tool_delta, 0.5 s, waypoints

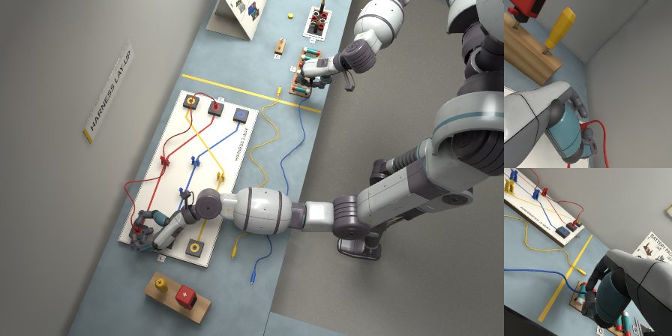R 269 1420 977, -3 99 12, -96 -6 26, 0, tips 23 45 133, 28 64 136, 9 54 87. L -314 1431 430, -94 26 21, 18 -16 97, 14, tips 24 -34 133, 26 -82 135, 9 -55 93. Base. Camera 1495, 4 91 41, 100 -4 0

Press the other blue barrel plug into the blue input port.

R500500501500500500501t502504499i501495497m500500501 L560483345514444536501t500500500i500500500m500500499 B500500500
